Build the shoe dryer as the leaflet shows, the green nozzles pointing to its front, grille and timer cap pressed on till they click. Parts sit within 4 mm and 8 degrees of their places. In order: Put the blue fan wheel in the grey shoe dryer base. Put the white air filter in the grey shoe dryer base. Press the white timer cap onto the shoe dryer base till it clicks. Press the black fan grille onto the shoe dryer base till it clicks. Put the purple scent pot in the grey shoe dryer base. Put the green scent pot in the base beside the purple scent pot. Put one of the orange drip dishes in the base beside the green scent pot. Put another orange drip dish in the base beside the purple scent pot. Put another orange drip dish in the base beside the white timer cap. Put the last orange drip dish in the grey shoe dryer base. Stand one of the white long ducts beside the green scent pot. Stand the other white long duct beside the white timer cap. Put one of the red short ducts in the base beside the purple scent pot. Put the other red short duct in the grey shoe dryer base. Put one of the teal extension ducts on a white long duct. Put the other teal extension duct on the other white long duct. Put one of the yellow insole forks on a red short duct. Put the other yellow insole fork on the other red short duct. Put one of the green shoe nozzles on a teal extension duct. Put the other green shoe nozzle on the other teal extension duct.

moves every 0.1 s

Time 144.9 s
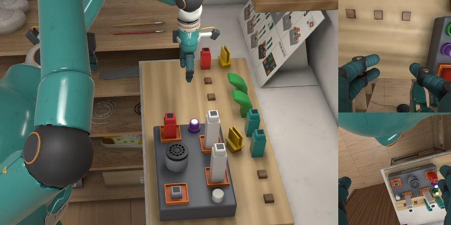C544 R457655426501600501514499599126t500425646i512574647m488574647e463623357 L515713511501600501506501400044t500531645i512470647m488470647e453662552

L515507547
L515508548500499500500
L516508548
L516507548
L515508547
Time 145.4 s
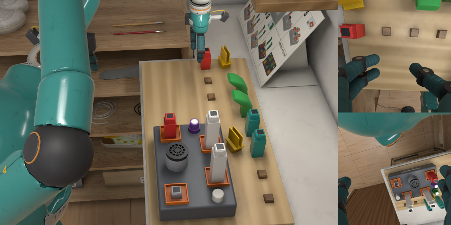C544 R457655426501600501514499599126t500425646i512574647m488574647e463623357 L524717537500600501507501400044t500531645i512470647m488470647e451663553

L515510546
L514511542
L512514535
L509516527
L506516518e507500497
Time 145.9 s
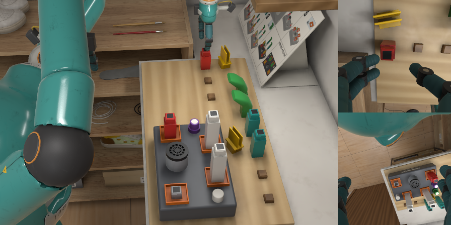C544 R457655426501600501514499599126t500425646i512574647m488574647e463623357 L531724558500600501507501400044t500531645i512470647m488470647e456667552

L503515510e504500499
L502508503500500500500
hold
L500501500
hold
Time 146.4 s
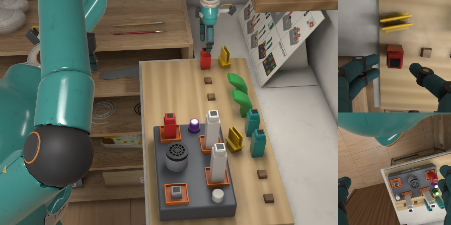C544 R457655426501600501514499599126t500425646i512574647m488574647e463623357 L532728561500600501507501400044t500531645i512470647m488470647e458667551

hold
L499505499
L498512499
L498517500
L499518501
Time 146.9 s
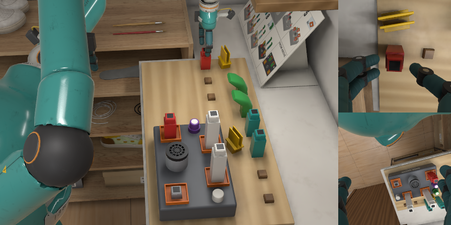C544 R457655426501600501514499599126t500425646i512574647m488574647e463623357 L531732561500600501507501400044t500531645i512470647m488470647e457667552

L500518500
L500516499
L500513500
L500509500
L500505500500499500500
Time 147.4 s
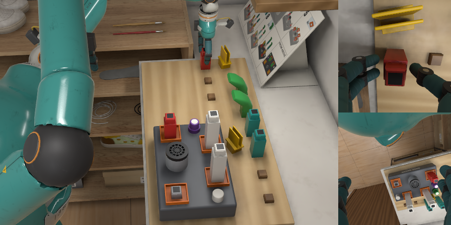C544 R457655426501600501514499599126t500425646i512574647m488574647e463623357 L531740561500600501507501400044t500531645i512470647m488470647e458669552

hold
L500500500
hold
Lt500496500i500505500m500505500
Lt500495500
Lt500495500i500505500m500505500
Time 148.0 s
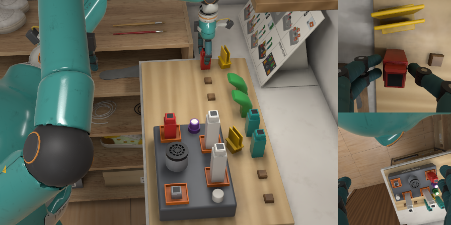C544 R457655426501600501514499599126t500425646i512574647m488574647e463623357 L531741561500600501508501400036t500527645i512474647m488474647e458669552

Lt500495500i500505500m500505500
Lt500495500i500505500m500505500
Lt500495500i500505500m500505500
Lt500499500i500501500m500501500
Lt500492497i500506498m500506498
Lt500484494i500512496m500512496
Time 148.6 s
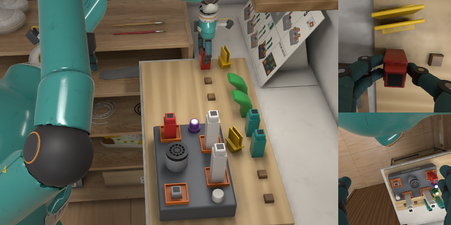C544 R457655426501600501514499599126t500425646i512574647m488574647e463623357 L531741561500600501508501400029t500524646i512478647m488478647e458669552

Lt500478491i500517494m500517494
L500498500
L500491500i500517494m500517494
L500482499
L498475494
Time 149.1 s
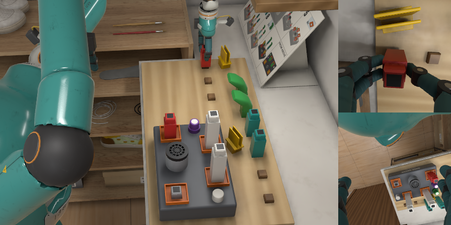C544 R457655426501600501514499599126t500425646i512574647m488574647e463623357 L531737561500600501508501400026t500522645i512479646m488478646e457668552

L497471486
L495473473
L493477460
L492481453
L491485449
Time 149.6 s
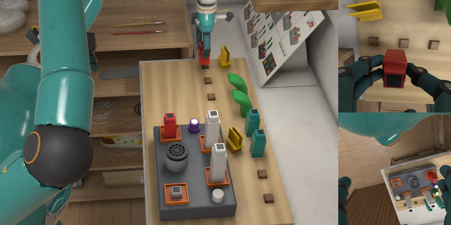C544 R457655426501600501514499599126t500425646i512574647m488574647e463623357 L528724547500600501508501400026t500522645i512479646m488478646e453665552

L490488449
L491488448
L491488448
L491489448
L491489449e517496491
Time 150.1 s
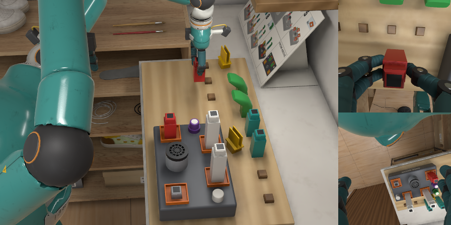C544 R457655426501600501514499599126t500425646i512574647m488574647e463623357 L523717515500600502508502400026t500522645i512479646m488478646e457664551

L491488449
L491487449
L491489448
L491489448500501501500
L491488448
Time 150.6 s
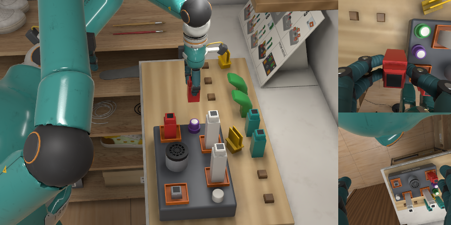C544 R457655426501600501514499599126t500425646i512574647m488574647e463623357 L518710487500600502507502400026t500522645i512479646m488478646e470662543

L491488448e530492474
L491488449
L491488448
L491489449
L491489449
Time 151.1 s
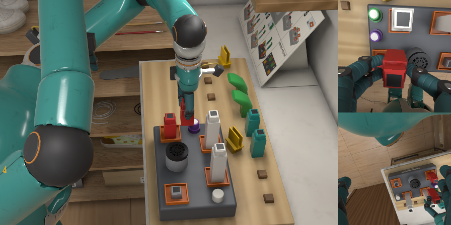C544 R457655426501600501514499599126t500425646i512574647m488574647e463623357 L513704461500600502507502400026t500522645i512479646m488478646e487658526

L491490448
L491495447e521491458
L491500447e518491456
L492509451
L493519458
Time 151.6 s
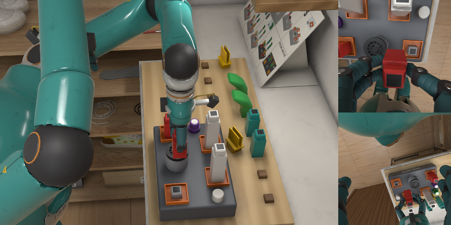C544 R457655426501600501514499599126t500425646i512574647m488574647e463623357 L507703430500600502507502400026t500522645i512479646m488478646e498655502

L495526470
L497529482
L498526491
L499520496
L500511499
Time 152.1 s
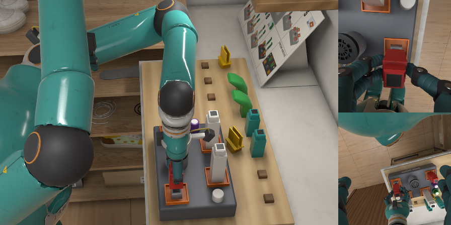C544 R457655426501600501514499599126t500425646i512574647m488574647e463623357 L505716420500600502507502400026t500522645i512479646m488478646e503661494

L500504500
hold
hold
L502502500
L503505499
L502506499
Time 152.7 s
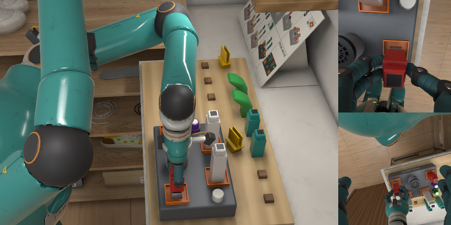C544 R457655426501600501514499599126t500425646i512574647m488574647e463623357 L506718420500600502507502400026t500522645i512479646m488478646e503662493

L500505499
L499505500
L500505500
L500505500
L500505500
